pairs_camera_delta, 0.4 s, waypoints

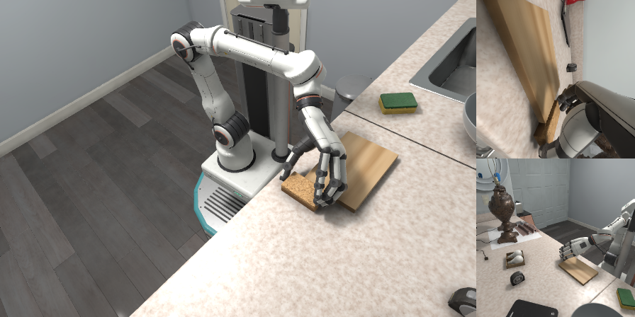R 169 71 755, -42 88 23, 71 47 -52, 99, tips 21 8 177, 29 129 178, 5 128 178, -17 124 173, -39 125 156. Camera 671, -12 -63 -76

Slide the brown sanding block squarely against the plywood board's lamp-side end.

position x=+0 y=-1 z=-1 rotation rx=+0.2 ry=+0.0 rz=+0.1 grip=+6 thumb thumb_x=+0 thumb_y=-3 thumb_z=+0 index index_x=+0 index_y=+4 index_z=+0 middle middle_x=+0 middle_y=+4 middle_z=+0 ring ring_x=+0 ring_y=+3 ring_z=+0 little little_x=+0 little_y=+3 little_z=-1
